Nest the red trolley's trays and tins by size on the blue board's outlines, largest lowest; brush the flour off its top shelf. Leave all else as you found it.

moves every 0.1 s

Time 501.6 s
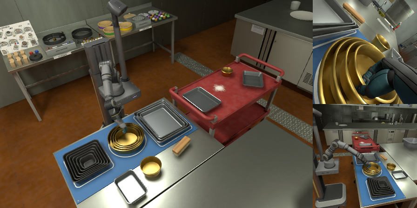C541 R433783511502600504558502419000t514526605i516539599m504538595e401706599

R500489500t500498499i500502500m499502500
R500480500t500498500i500502501m499503501
R500471500t500494499i500508502m499508503
R500463500t499493499i500513504m499512506
R499453501499500500500t499496499i501514504m500513507
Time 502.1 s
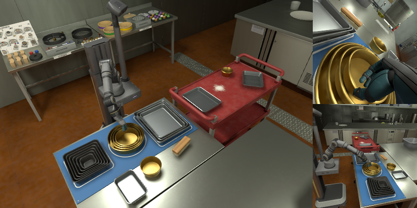C541 R433776511502600504558502419012t513521605i516546601m503545598e401704601

R498442503498500501500t499499500i501510504m500511506
R497434504m501507504
R496431505497500501500t500501500i501503501
R497439505498500501500t500501500m500502501
R497450505498500501500
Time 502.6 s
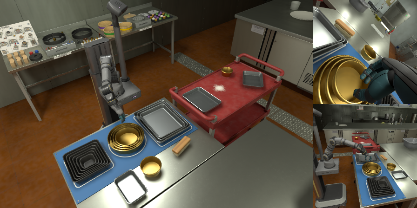C541 R432752512501600501558500419024t513520604i518557605m503556605e402700608

R498467503
Rm500501501
hold
hold
hold
hold
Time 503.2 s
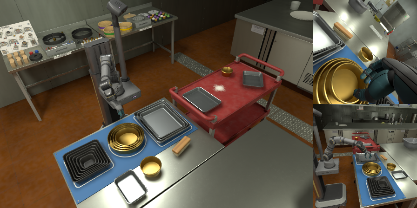C541 R431745513500600500558500419024t513521605i518557605m503558606e402699609

B503497500
B512490500
B524479500
B536470500
B544463500
